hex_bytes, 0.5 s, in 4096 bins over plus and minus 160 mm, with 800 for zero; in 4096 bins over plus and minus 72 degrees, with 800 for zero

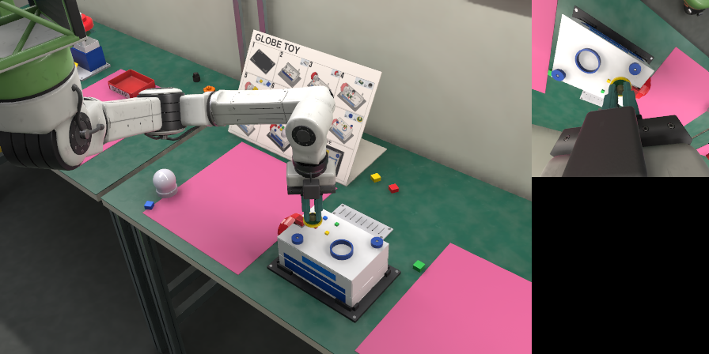R 23 903 960, 0 100 0, -100 0 4, 13. Base. Camera 1068, -5 64 77, 100 8 0

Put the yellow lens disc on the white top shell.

A1D59594F80A800788E3E800800800
